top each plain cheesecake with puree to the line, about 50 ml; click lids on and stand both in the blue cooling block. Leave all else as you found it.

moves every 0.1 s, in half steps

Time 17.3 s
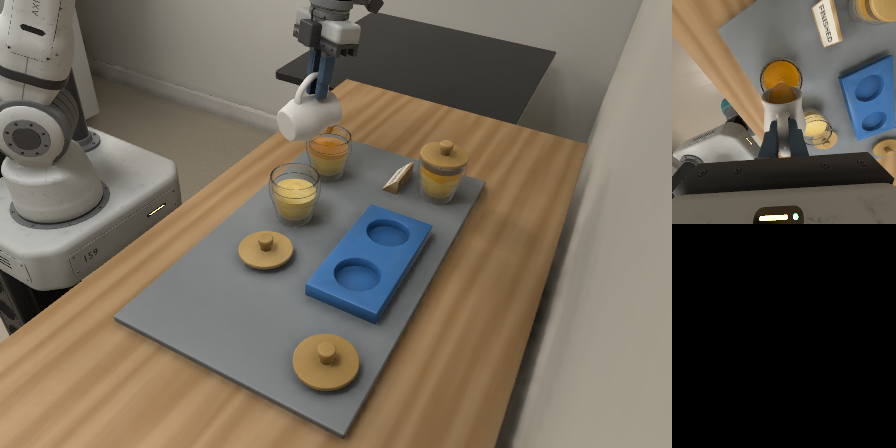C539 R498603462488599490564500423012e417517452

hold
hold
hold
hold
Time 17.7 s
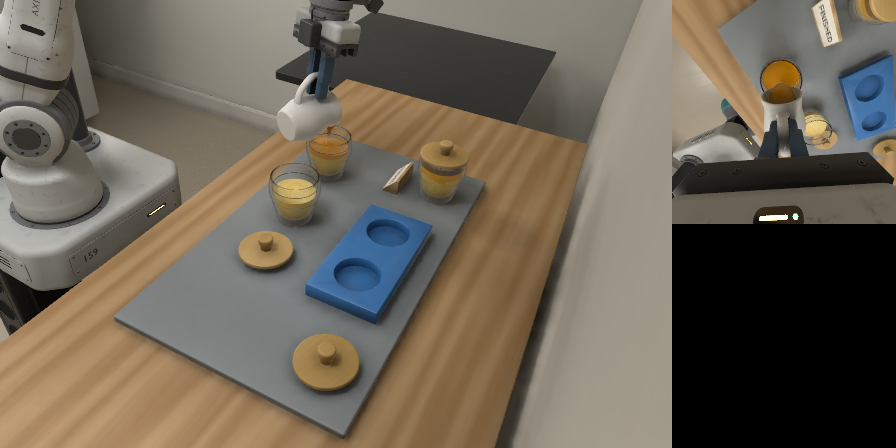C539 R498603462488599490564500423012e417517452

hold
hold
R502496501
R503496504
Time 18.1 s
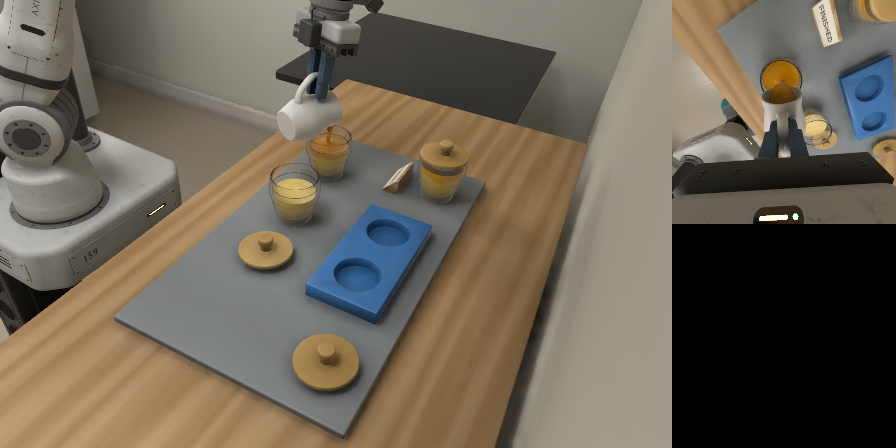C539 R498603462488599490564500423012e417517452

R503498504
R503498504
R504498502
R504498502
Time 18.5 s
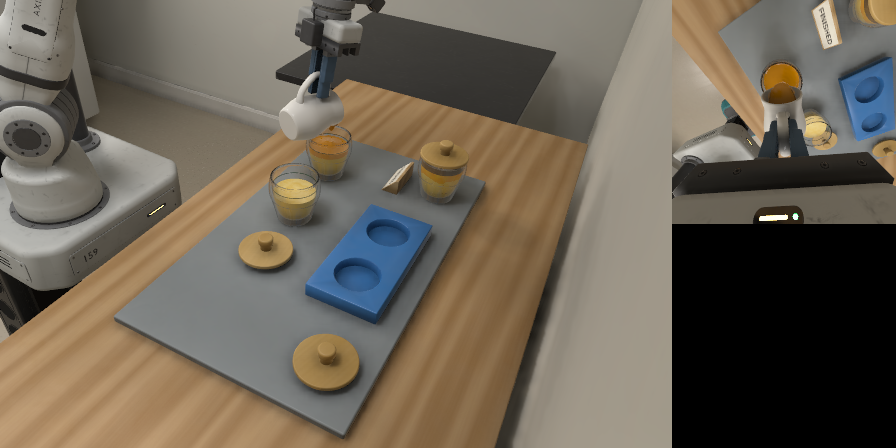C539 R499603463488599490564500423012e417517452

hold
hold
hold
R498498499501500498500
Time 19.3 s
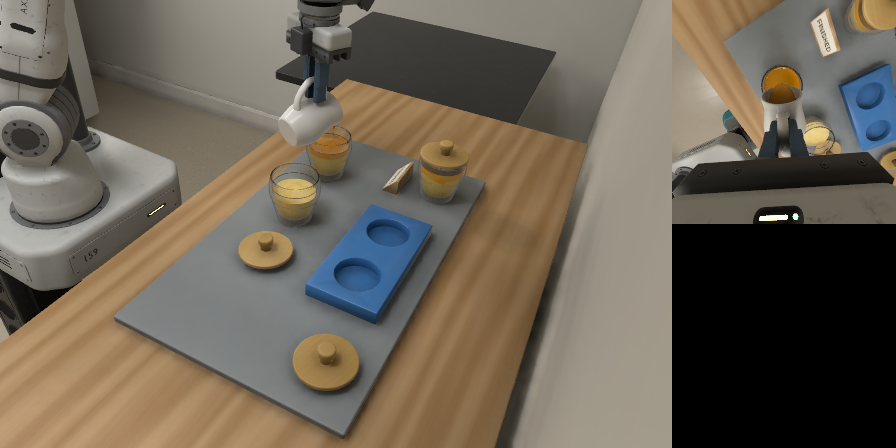C539 R497605462502600502564500423012e408514449

R475500482537500456500
R477492483539500457500
R479490484536500458500
R483492486536500458500
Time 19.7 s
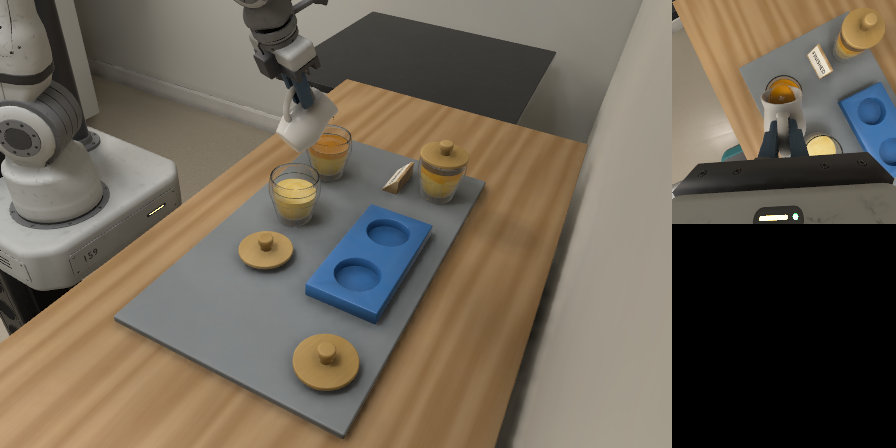C539 R492604458533590528564501423012e388511446

R486492488533500459500
R491490488532500462500
R493486492526500469500
R494488494520500476500
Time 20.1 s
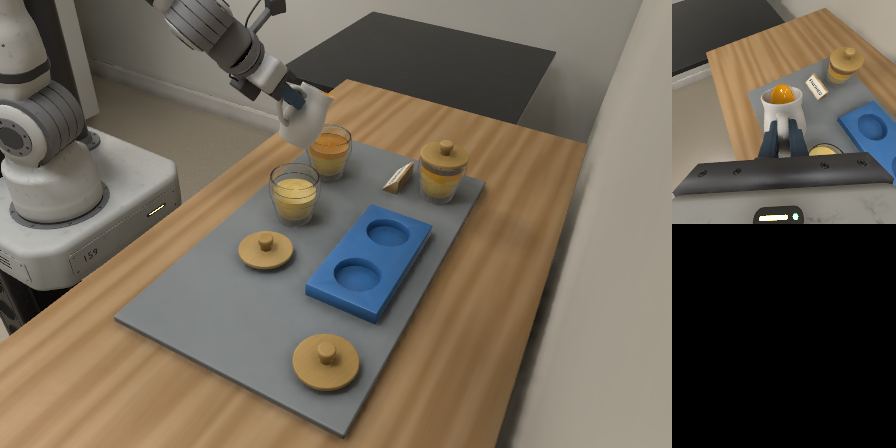C539 R490603455555569546564500423012e381511446

R496490498509500487500
hold
hold
hold
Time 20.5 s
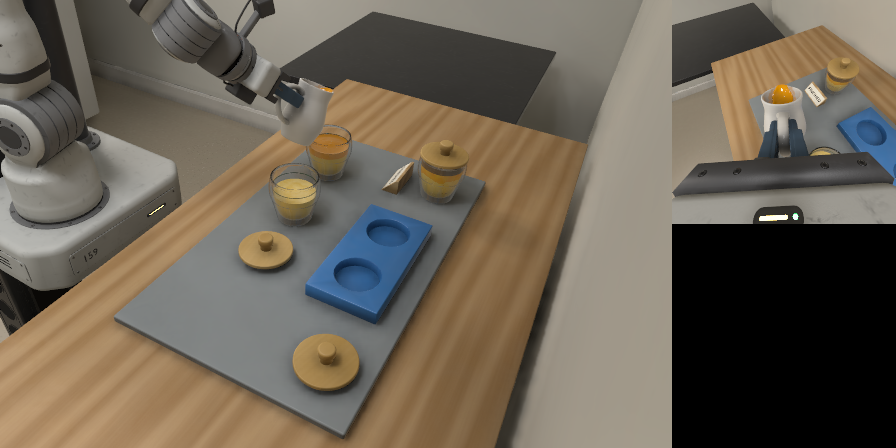C539 R489602455559564549564500423012e380511447

R500498500503500499500
hold
R500498500501500498500
hold
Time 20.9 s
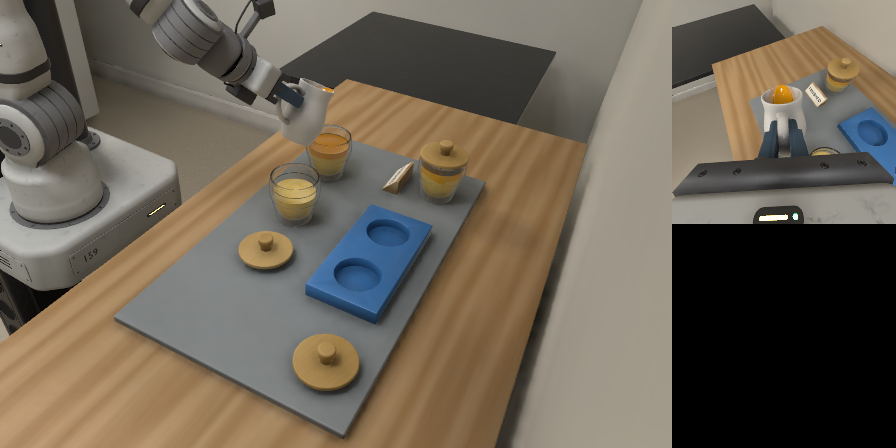C539 R490602455559564549564500423012e380511447

R497496496
R490490481499500502500
R481482460496500503500
R469480436494500506500
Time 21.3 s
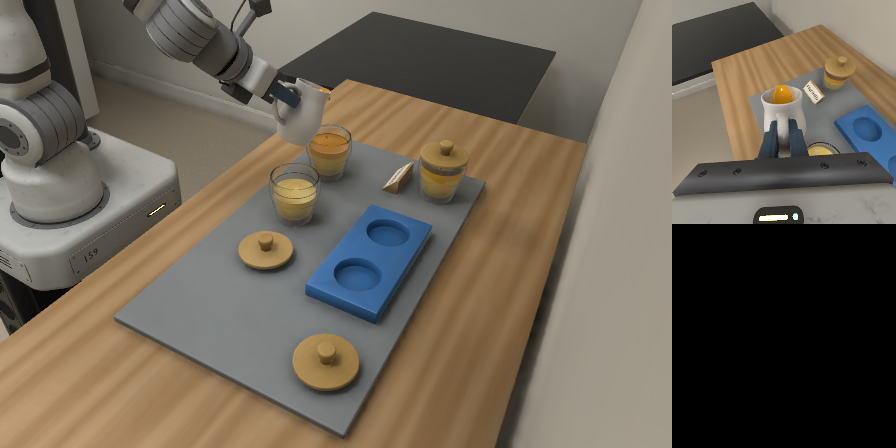C539 R487600451558565549564500423012e378511448

R461484416493500508500
R456492404493500510500
R456500401491500509500
R456506404490500510500
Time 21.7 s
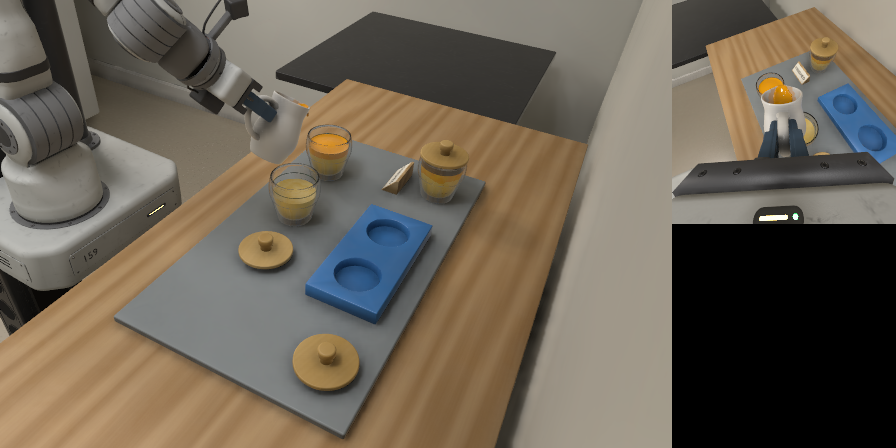C539 R480598435554570546564500423012e377511450

R461506413489500512500
R472508435486500517500
R483508459481500522500
R498508483478500524500
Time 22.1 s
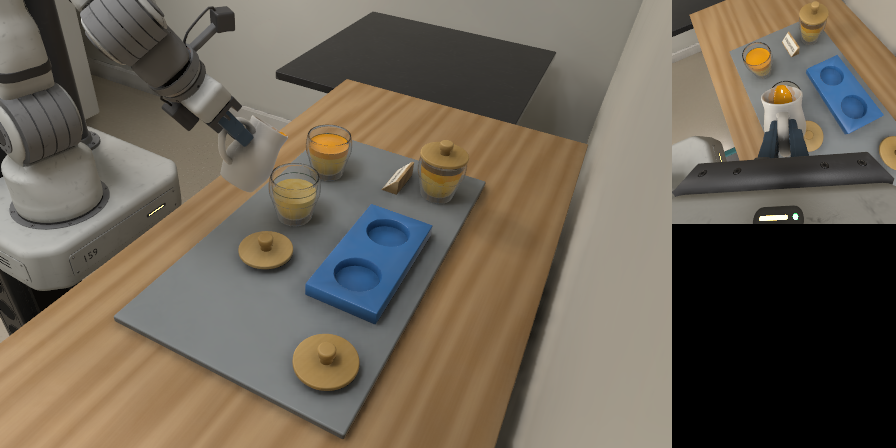C539 R472600418544582537564500423012e380511449

R505508498477500526500
R508506507478500529500
R509504509479500527500
R508502507482500520500
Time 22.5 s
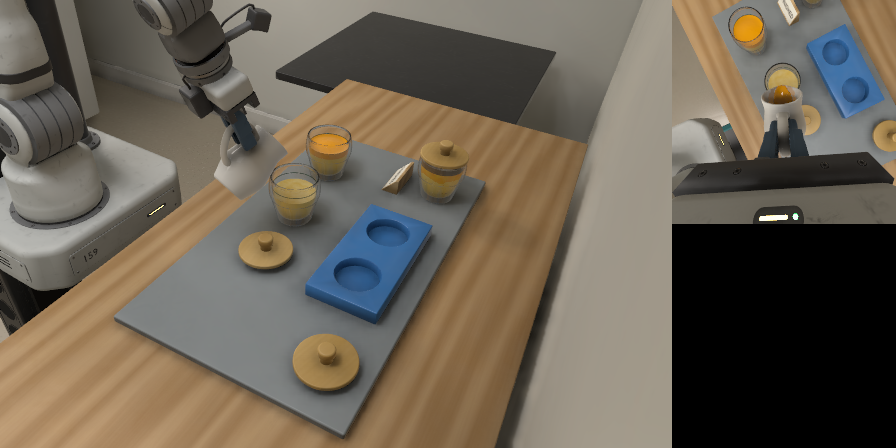C539 R473602419526594522564501423012e382511447

R506502506486500513500
hold
hold
hold
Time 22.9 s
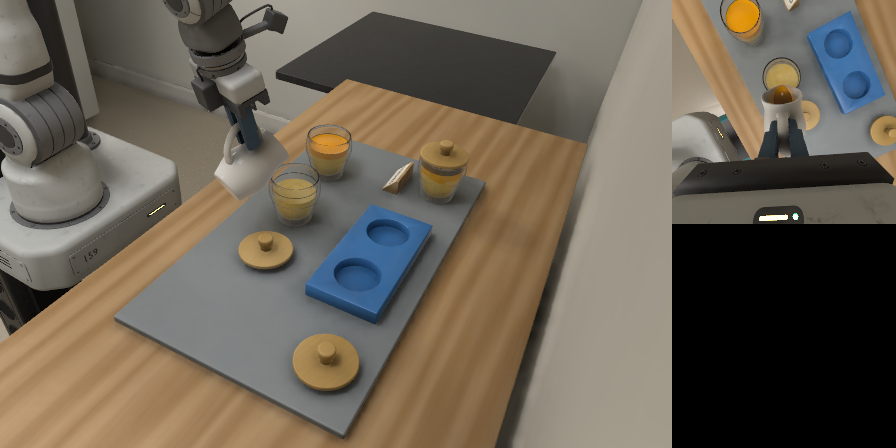C539 R474603419520597516564500424012e383511446

hold
R500498500499500502500
hold
hold
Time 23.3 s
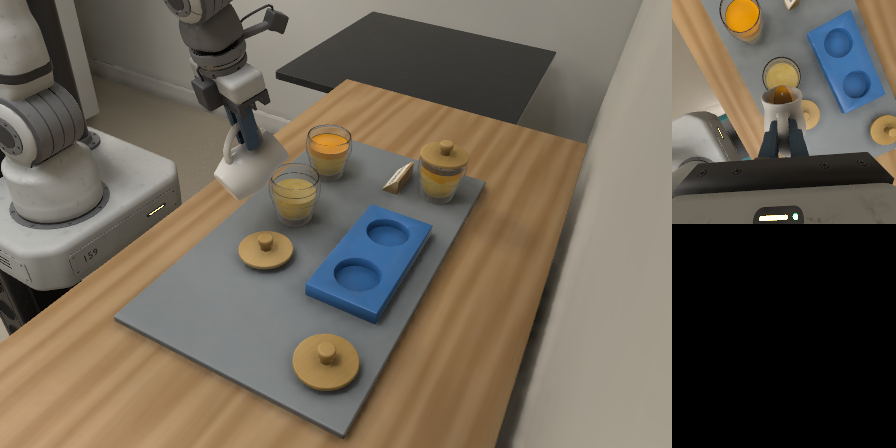C539 R474603419519597516564500423012e384511446

hold
hold
hold
hold
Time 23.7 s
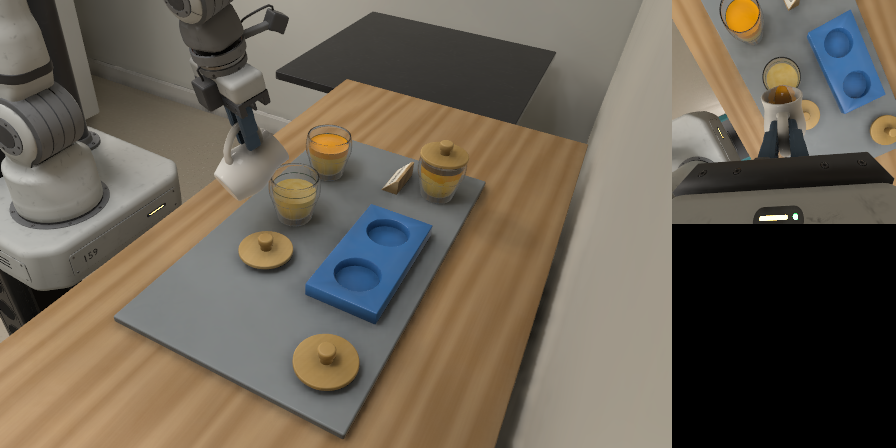C539 R474603419519597516564500423012e384511446

hold
R500496500
R500498500
R504502502495500504500
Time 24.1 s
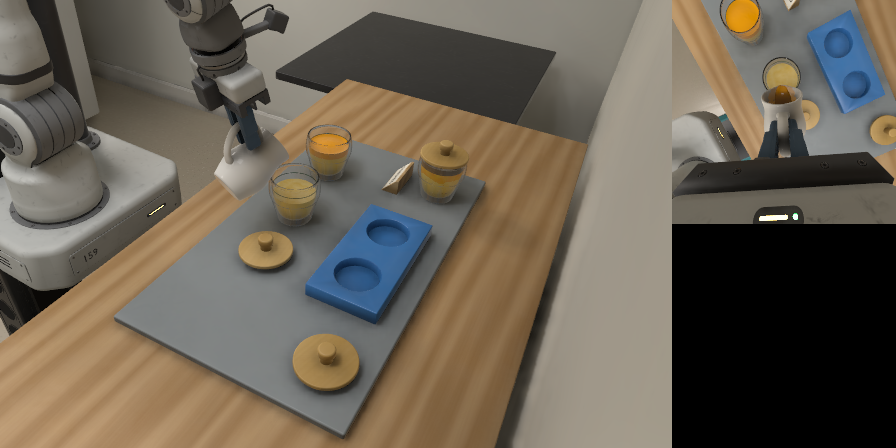C539 R474602419519597516564500423012e384511446

R508506507493500510500
R512506511488500514500
R514504512484502517500
R517498514482500520500
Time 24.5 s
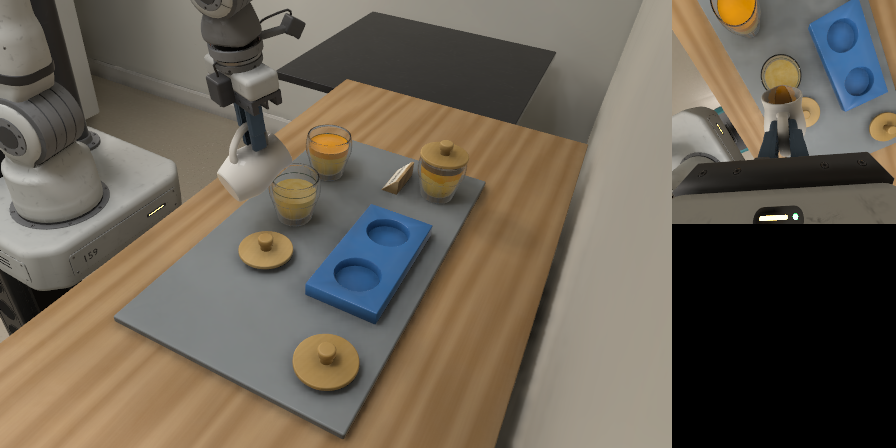C539 R477604421510599508564500423012e388511444

R519496515482500520500
R519496515482500520500
R517496516485500519500
R516494513486500517500
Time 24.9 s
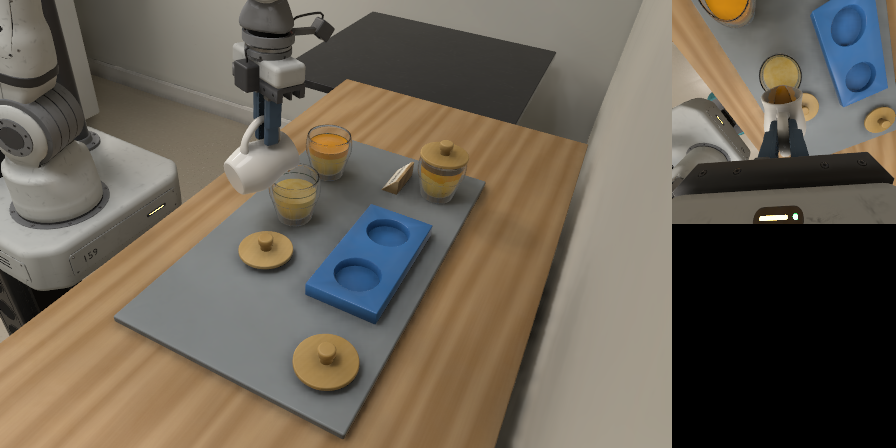C539 R480604424495600495564500423012e397512443

R512494511487500516500
R509492509489500512500
R506494506490500510500
R505494503493500510500
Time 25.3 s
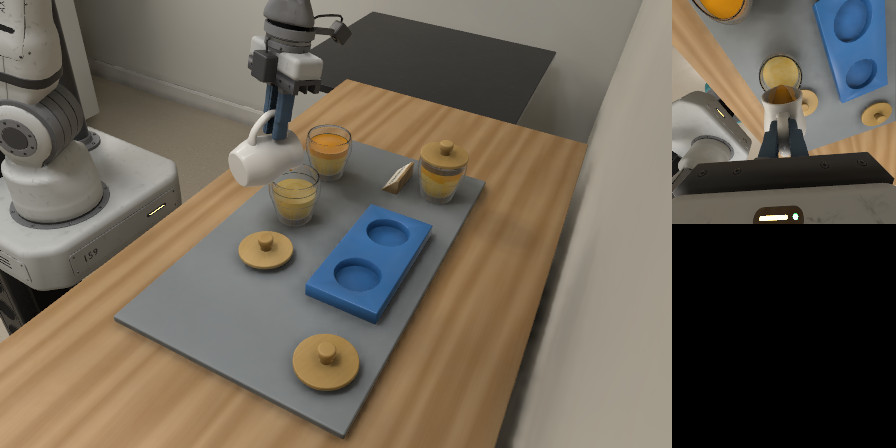C539 R483603426485598487564500423012e404513444

R504496505493500508500
hold
hold
hold
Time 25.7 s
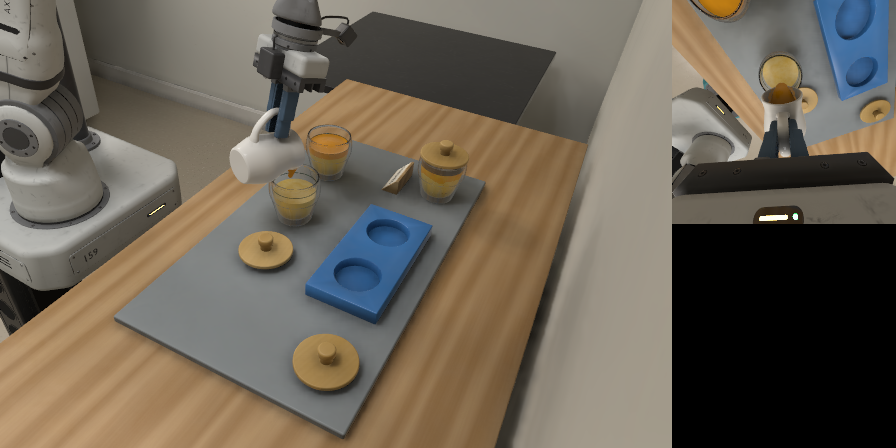C539 R483603427482597484564500423012e406514444

hold
R500498500499500502500
hold
hold
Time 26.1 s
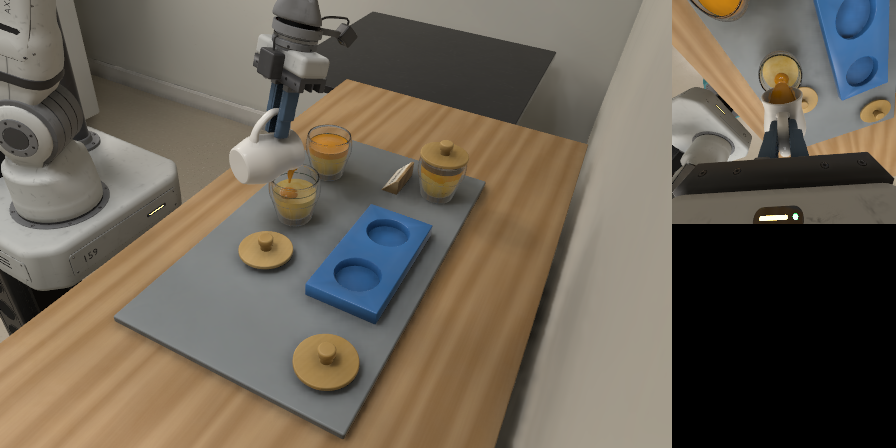C539 R483603427481597484564500423012e407514444

hold
hold
hold
hold
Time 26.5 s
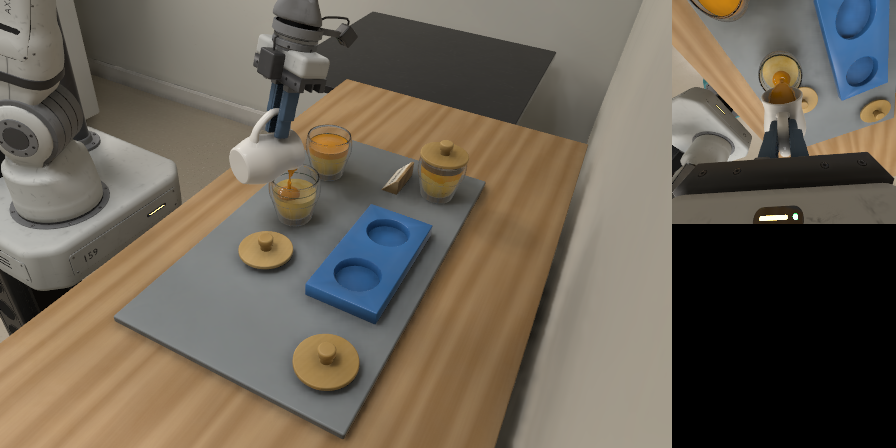C539 R483603427481597484564500423012e407514444

hold
hold
hold
R500496500499500502500
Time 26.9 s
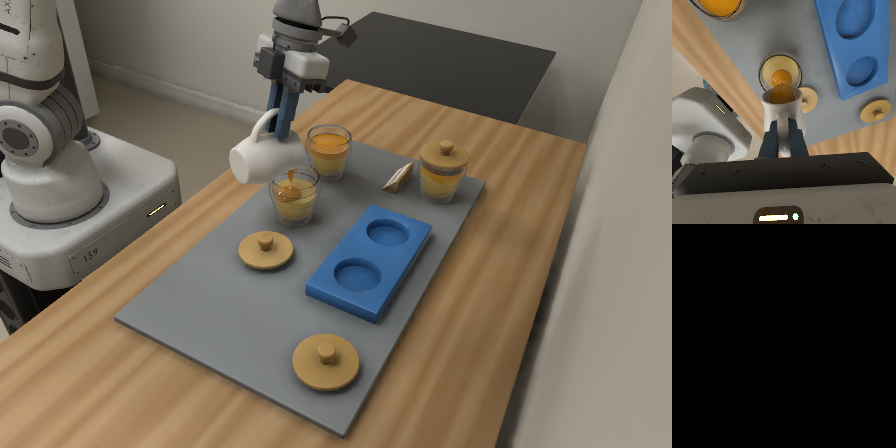C539 R483603427481597484564500423012e407514444

R502496501498500504500
R502496501495500504500
R501496503
R501496503
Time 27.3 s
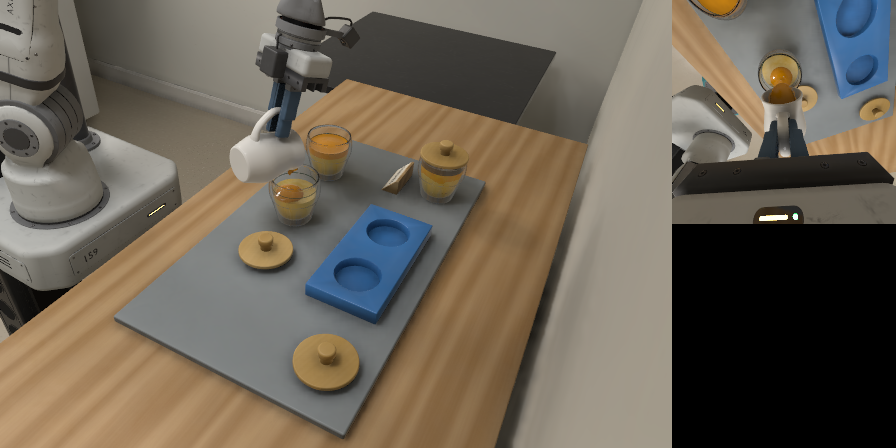C539 R484602427479596482564500423012e408514444

R500498500499500502500
R500498500
hold
hold
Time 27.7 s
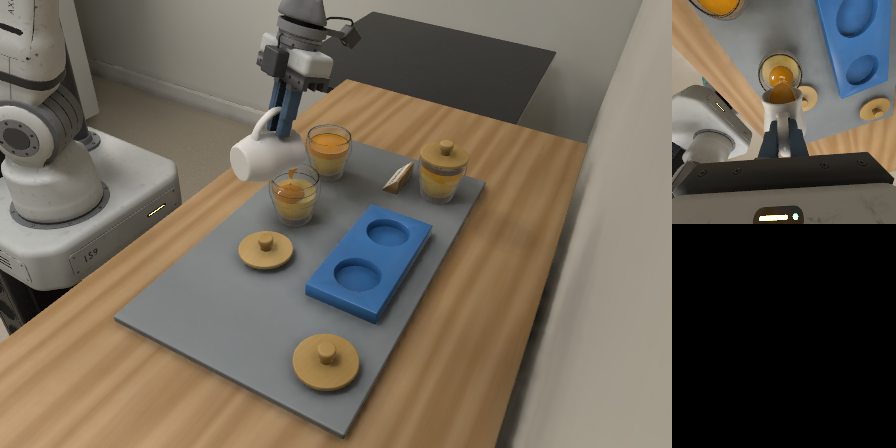C539 R484602427478596482564500423012e408514444

hold
hold
hold
hold
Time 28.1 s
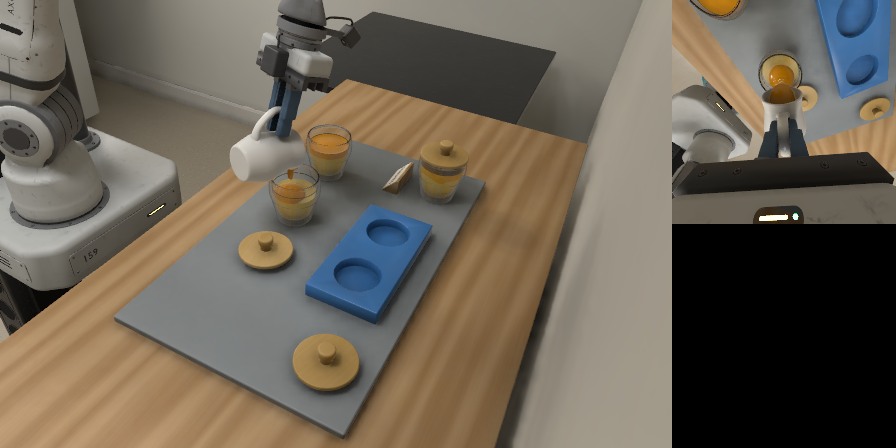C539 R484602427479596482564500423012e408514444

hold
R500498500
hold
hold
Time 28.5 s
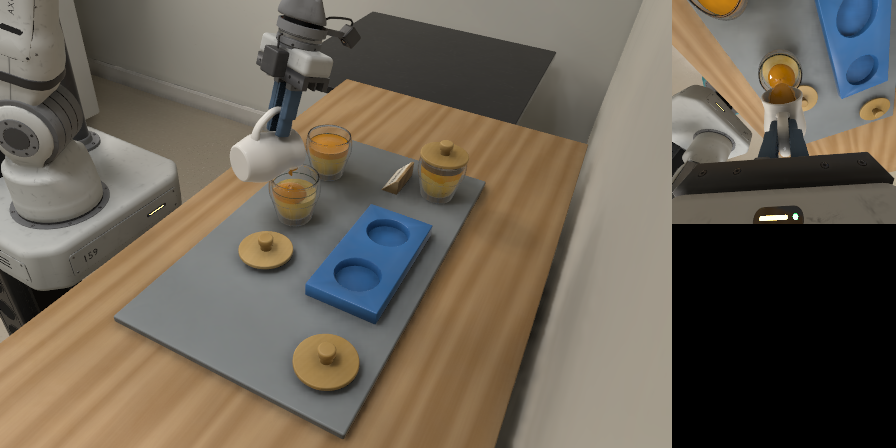C539 R484602427479596482564500423012e408514444

hold
hold
hold
R502496501498500504500
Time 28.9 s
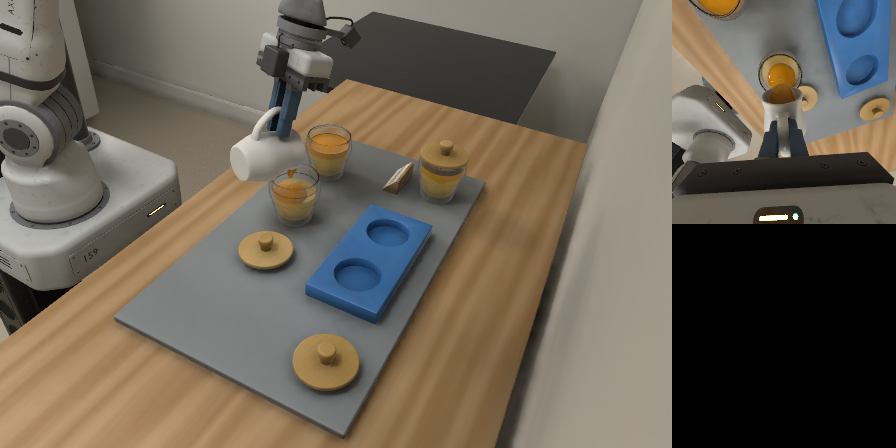C539 R484602427479596482564500423012e408514444

R503496504494500506500
R504496505494500506500
R504496505494500506500
hold
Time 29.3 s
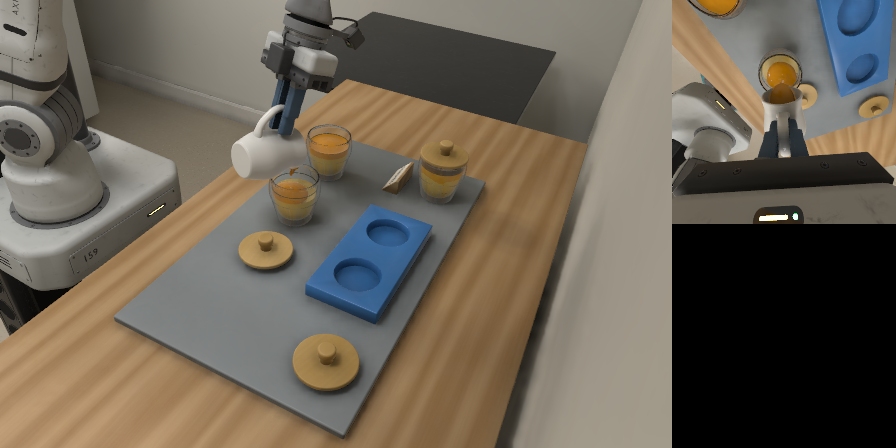C539 R485602428475594479564500423012e411515445

hold
hold
hold
hold
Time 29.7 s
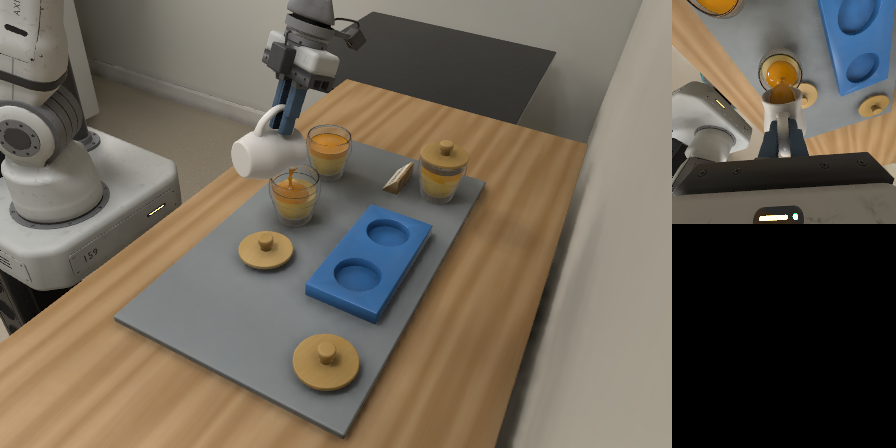C539 R485602428474594478564500423012e412515445

hold
hold
hold
hold
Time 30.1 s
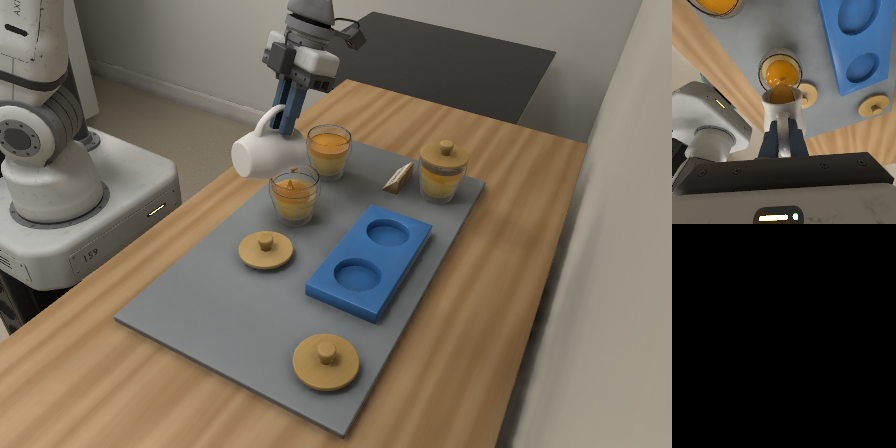C539 R485602428474594478564500423012e412515445

hold
hold
hold
hold
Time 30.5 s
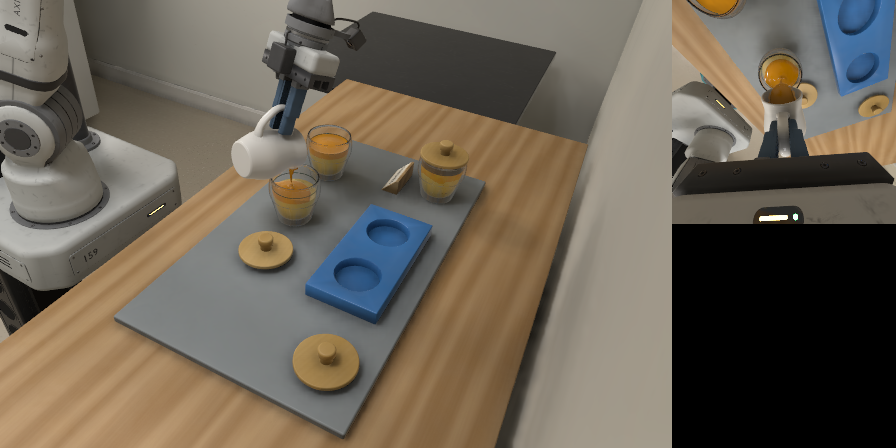C539 R485602428474594478564500423012e412515445

hold
hold
R500498500499500502500
R502498501496500503500
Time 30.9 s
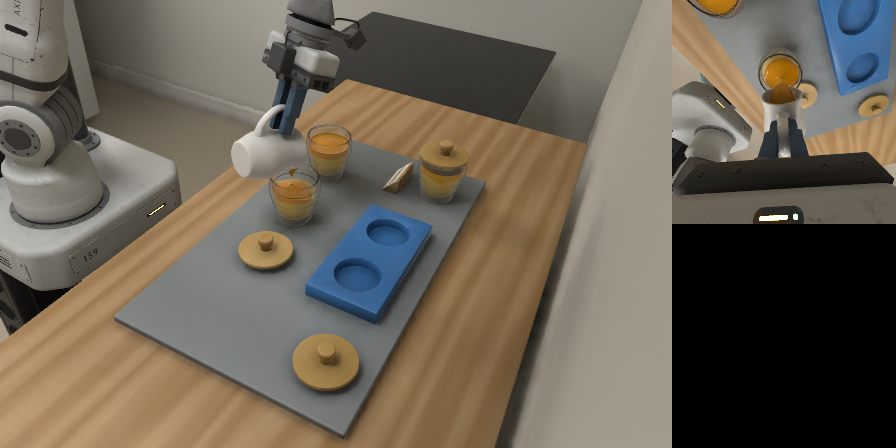C539 R485602428474594478564500423012e412515445

R504498502495500504500
R503496504497500505500
R501496503498500504500
hold
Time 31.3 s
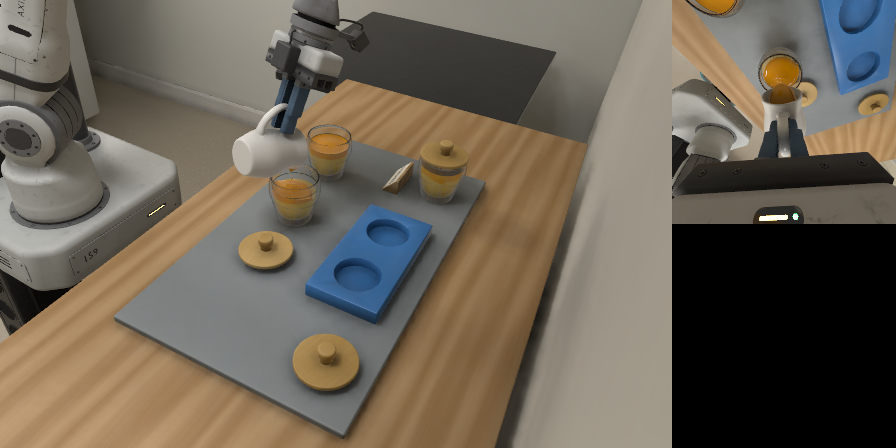C539 R485602428471593476564500423012e414516445

hold
hold
hold
hold
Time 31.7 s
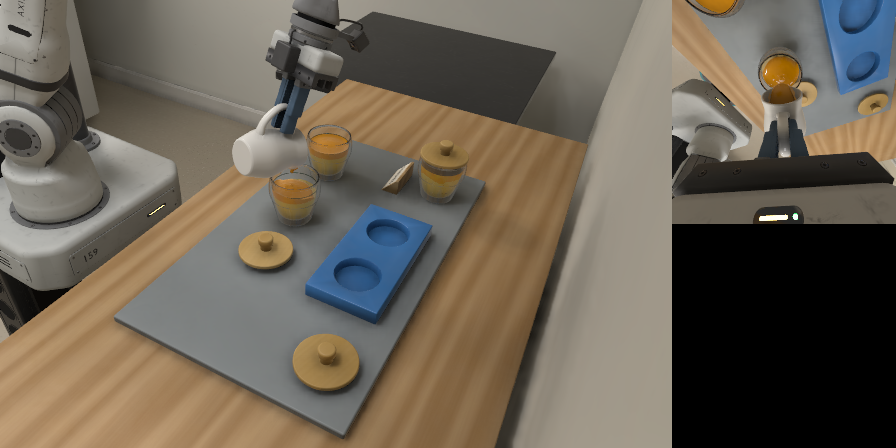C539 R485602428472593476564500423012e414516445

hold
hold
hold
hold
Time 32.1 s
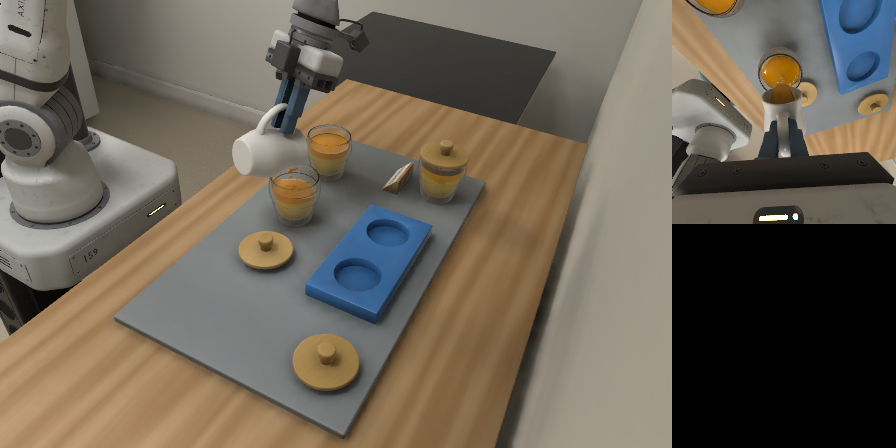C539 R485602428472593476564500423012e414516445

hold
hold
hold
hold
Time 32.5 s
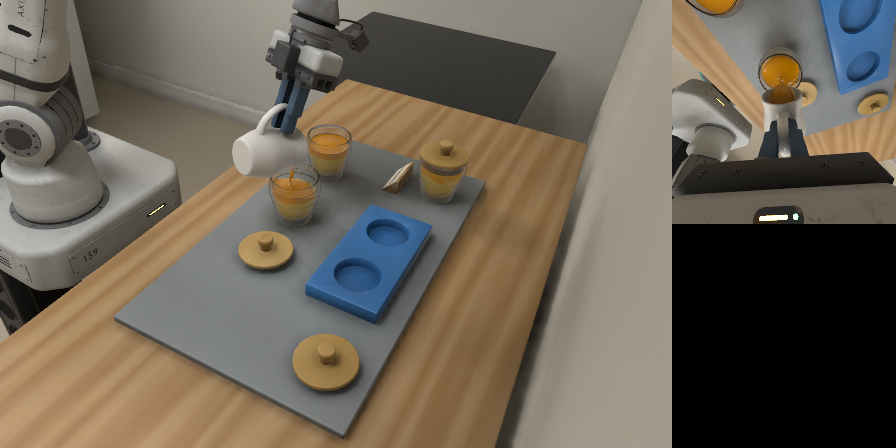C539 R485602428472593476564500423012e414516445

hold
R504498502
R506498506
R508498507
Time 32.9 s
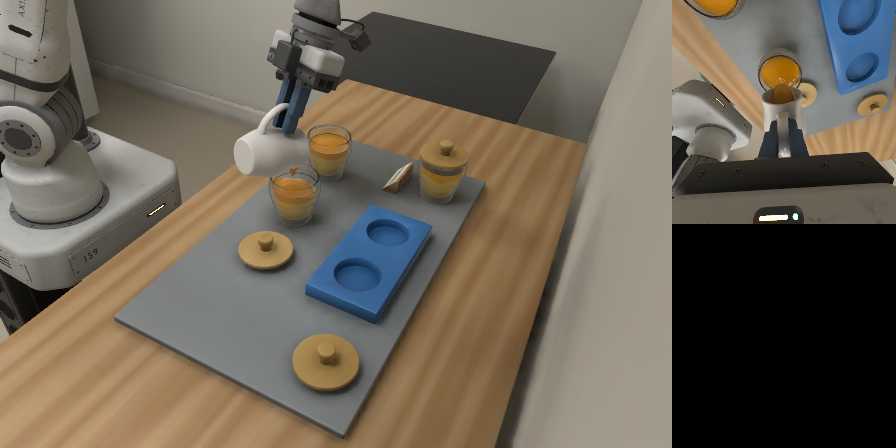C539 R486602429472593476564500423012e414516445

R507498508
R508498507
R508498507
hold
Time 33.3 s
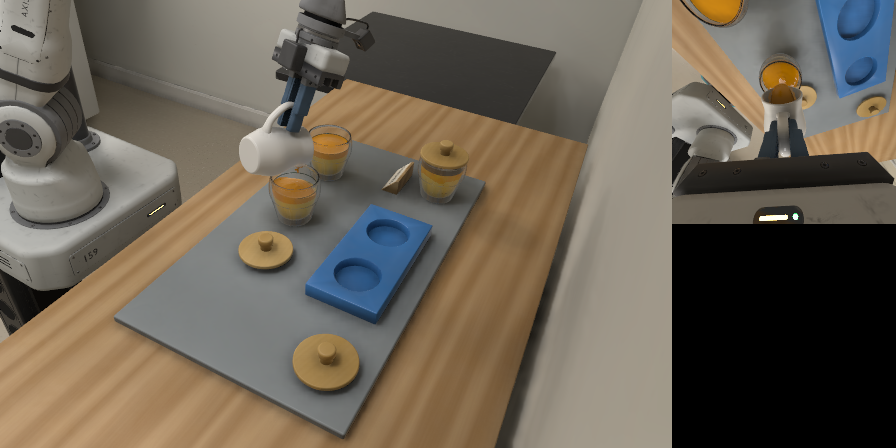C539 R488602430471593476564500423012e416516446

hold
hold
R498498499501500498500
R493500496507500492500
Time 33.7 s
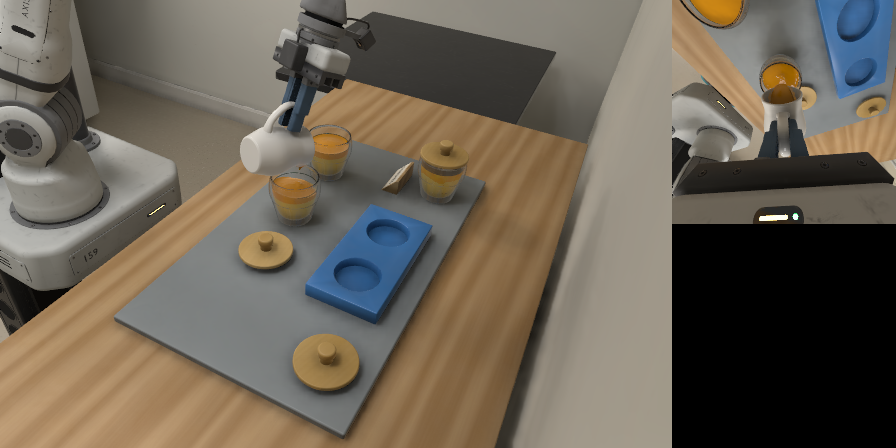C539 R488602430472593477564500423012e416516446

R487504491514500483500
R480508482525500470500
R475512480533500463500
R473512479536500458500
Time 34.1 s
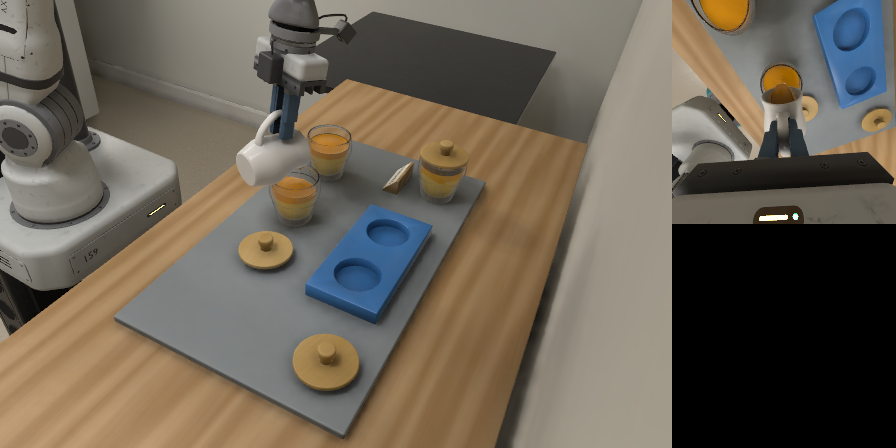C539 R484604427491599493564501423012e402513443

R475510480534500457500
R476502480534500457500
R477494483536500458500
R479494484537500456500
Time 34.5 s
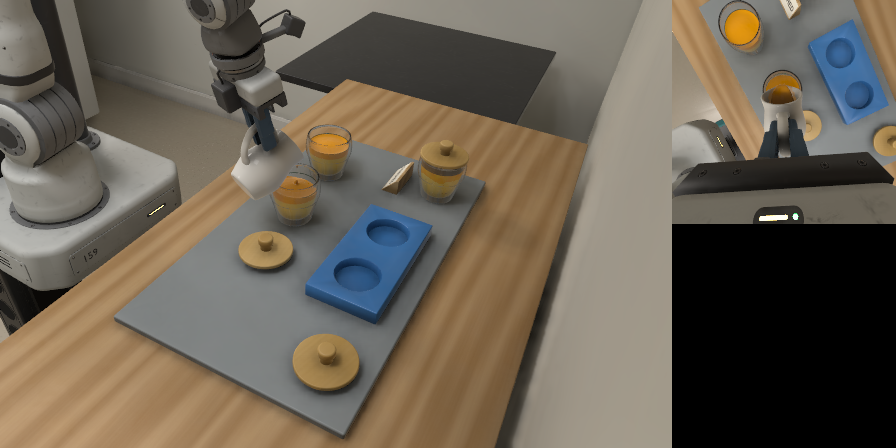C539 R479605423523595520564500423012e386511445

R479498484537500456500
R482494483536500458500
R485486485535498460500
R488484489527498467500
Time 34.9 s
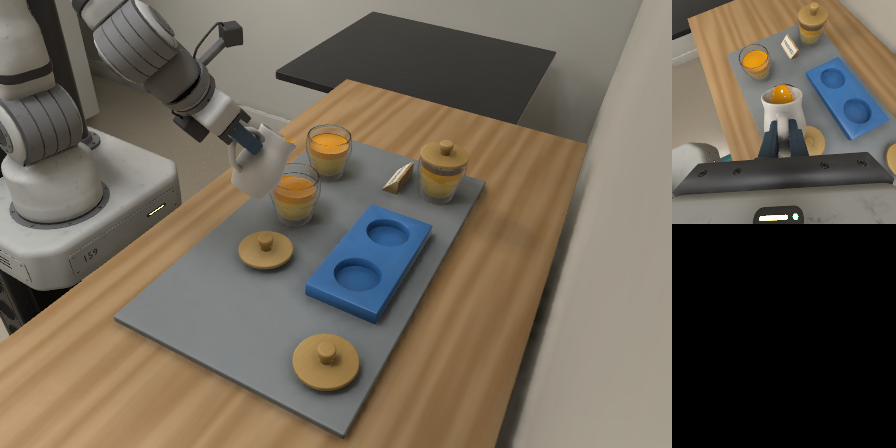C539 R475604420550575543564501423012e384511446

R491486491520500475500
R493492496512500486500
hold
R500498500
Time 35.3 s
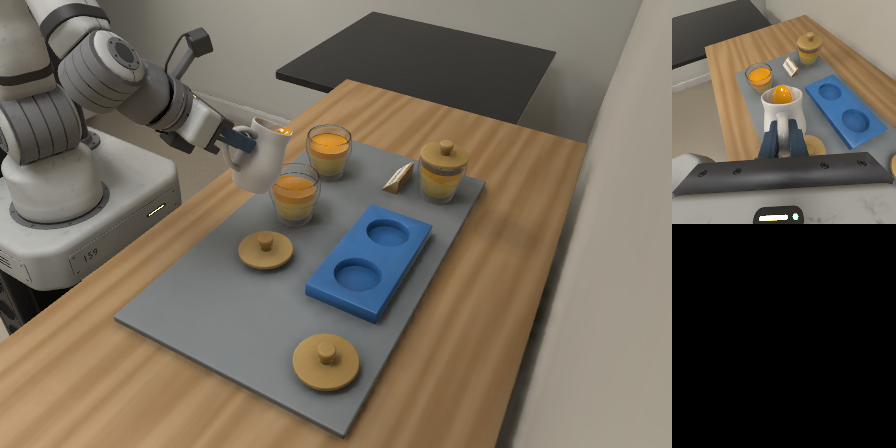C539 R473602418559564549564500423012e385511445

hold
hold
R499498502501500498500
hold
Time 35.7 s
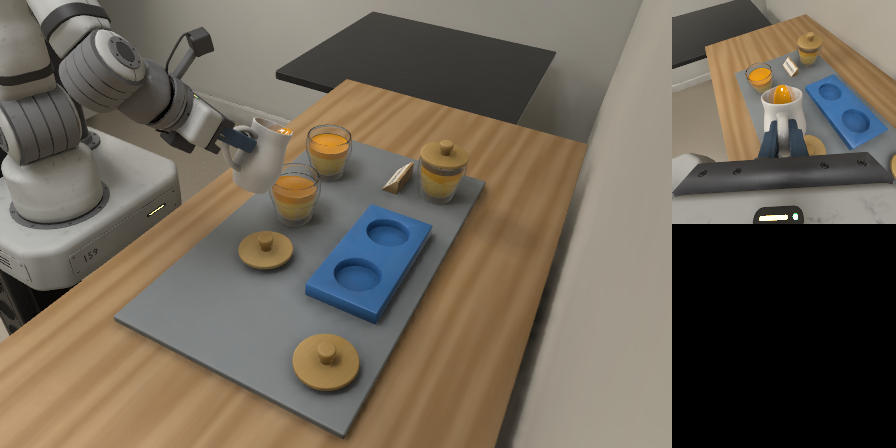C539 R474602419559564549564500423012e385511445

hold
R495508479504502493500
R488518455509504487500
R482530429515508481500
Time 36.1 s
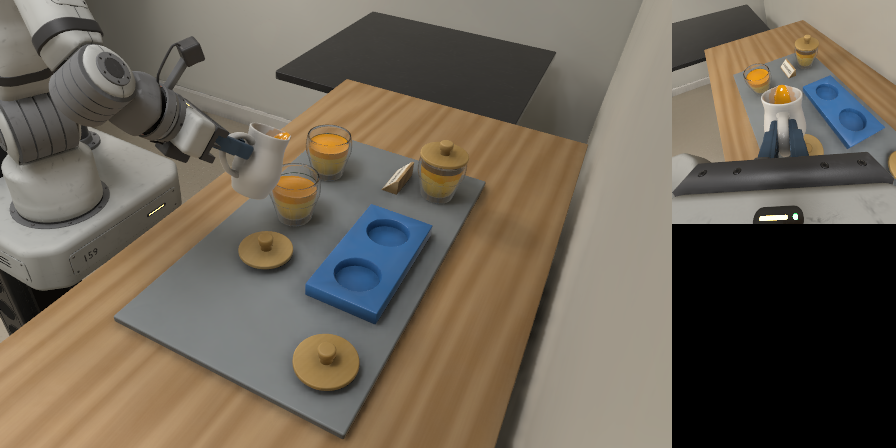C539 R473603416562561550563499423012e388511441

R477536412517510477500
R475542403519510474500
R473546399519510474500
R473550402519512474500
